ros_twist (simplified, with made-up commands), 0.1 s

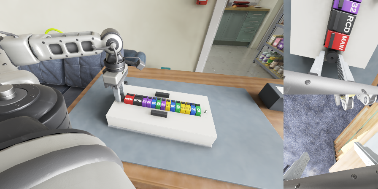R 298 -359 300, 0 0 -100, 0 100 0, 110. L 283 409 87, 0 -1 -100, -81 -58 1, 30. Base. Head 49 40. Camera 96 63 413, 51 58 -64, 75 -66 0

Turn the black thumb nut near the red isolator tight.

right_twist: {linear: {x: 0.000, y: 0.000, z: 0.000}, angular: {x: 0.00, y: 0.00, z: 0.00}}
right_gripper: {position: 0.110}
left_twist: {linear: {x: -0.020, y: -0.040, z: 0.004}, angular: {x: 0.00, y: 0.00, z: 0.00}}
left_gripper: {position: 0.030}
cmd_vel: {linear: {x: 0.000, y: 0.000}, angular: {z: 0.00}}
head: {pan: 0.00, tilt: 0.00}
